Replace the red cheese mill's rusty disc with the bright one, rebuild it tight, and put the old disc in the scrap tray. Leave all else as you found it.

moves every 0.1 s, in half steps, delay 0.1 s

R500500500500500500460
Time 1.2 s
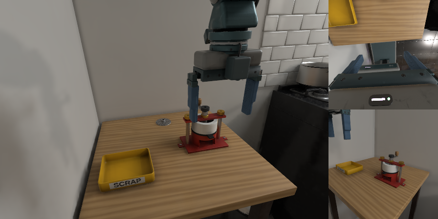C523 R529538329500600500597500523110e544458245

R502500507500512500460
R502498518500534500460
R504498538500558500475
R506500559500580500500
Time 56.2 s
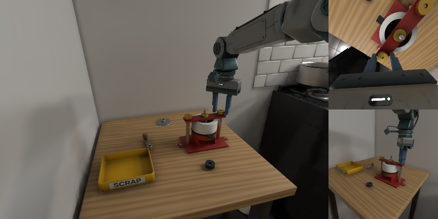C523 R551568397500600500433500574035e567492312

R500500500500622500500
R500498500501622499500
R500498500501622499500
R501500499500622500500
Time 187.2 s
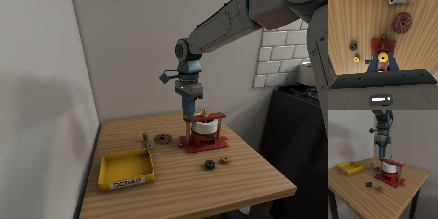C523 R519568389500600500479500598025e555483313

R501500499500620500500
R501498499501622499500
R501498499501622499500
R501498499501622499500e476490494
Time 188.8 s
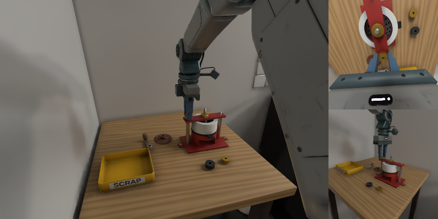C523 R519569389500600500492500400025e531479308

R499498501500620500500
R499498501501612499500
R499498501501574499500
R499498501500530500510
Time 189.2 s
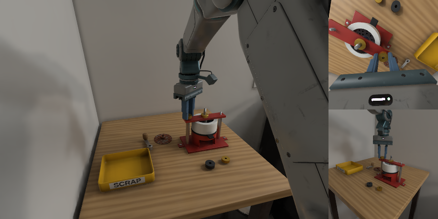C523 R519569389500600500422500437025e526479307

hold
hold
hold
R501502499499492499500
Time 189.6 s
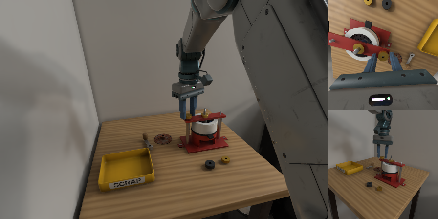C523 R519568390499600500419500441035e526480307

R501500499500452500500
R501500501500410500500
R503498500500386500500
R500500500500380500500
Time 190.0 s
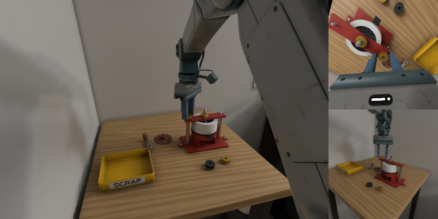C523 R519568390500600500459500409035e529479308

R500500500500378500500
R501500499499378501500e534498506
R501500499499378501500
R503500500499378501500
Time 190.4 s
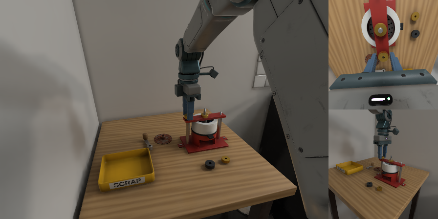C523 R519568389500600500543500410035e536479309

R500500500500380500500
R499500501500380500500
R499500499500378500500
R499500499499378501500
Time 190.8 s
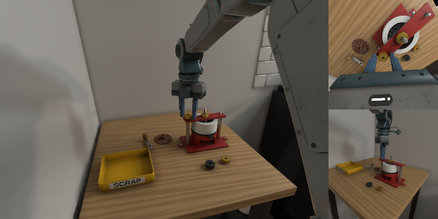C523 R519568389500600500596500473035e541479310

R499500499499378501500e533508508
R500500500500380500500
R501500501500380500500
R500500500500378500500
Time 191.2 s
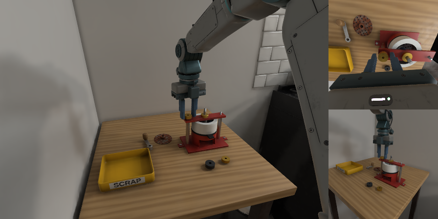C523 R519568389500600500583500555035e547481311

R500502500500378500500
R499500499500378500500
R499500499499380499500e535514512
R500500500499380499500
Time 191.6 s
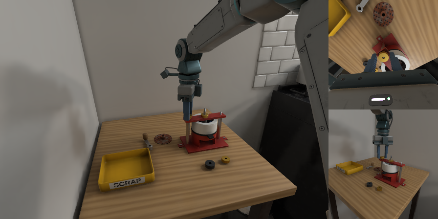C523 R519568389500600500512500599035e553483313

R501502501499380501500
R500500500499388501500
R500500500500428500500
R500500500500470500500
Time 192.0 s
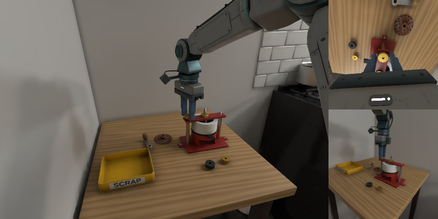C523 R519568389500600500443500582035e559485314

R499500499
hold
R500500500500502500482
hold
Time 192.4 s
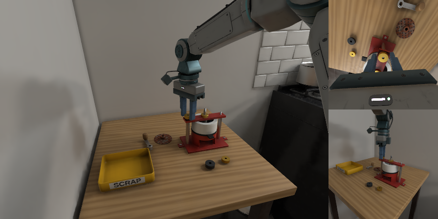C523 R519569389500600500441500581034e559485315

hold
hold
R500500500500508500500
R500500500500546500500
